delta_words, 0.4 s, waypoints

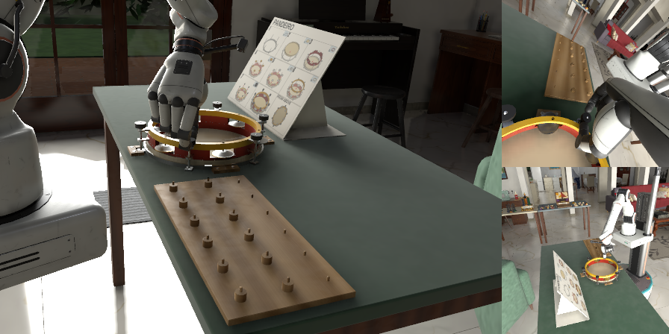R -110 372 996, -1 100 0, -9 0 -100, 15, tips 23 41 154, 25 91 156, 9 64 90, -14 60 80, -31 58 73. Base. Camera 426, 2 38 92, 100 -6 0

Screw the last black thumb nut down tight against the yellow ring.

R right 1 up 1 near 2 ccw 45 tipright 1t501500500i500500500m500498514r500497509l501498508 B500500500
